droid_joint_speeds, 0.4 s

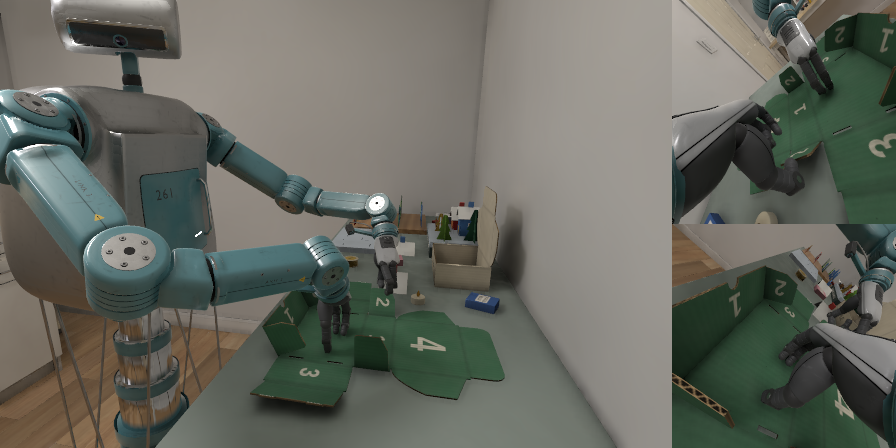R joints 55 22 -66 75 79 -58 -46, 481 -33 17, 1 0 -100, 9 100 0, 53, tips 16 11 124, 21 79 125, 4 79 125. L joints 54 23 -45 60 83 -64 -59, 570 127 51, 5 -13 -99, -31 94 -14, 28, tips 16 -17 106, 16 -76 108, 6 -44 74. Torso joints 368. Base. Camera 627 -704 412, -20 95 -23, 98 21 1

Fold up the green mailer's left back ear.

[0.00, 0.00, 0.00, 0.01, -0.01, 0.00, 0.01, 0.60, 0.000, 0.000, 0.000, 0.000, 0.000, 0.000, 0.000, 0.000, 0.000, 0.05, -0.17, -0.08, 0.05, -0.15, 0.06, 0.24, 0.74, 0.001, -0.001, -0.002, 0.000, 0.000, 0.000, 0.000, 0.000, 0.000, 0.000, 0.000, 0.000, 0.000]
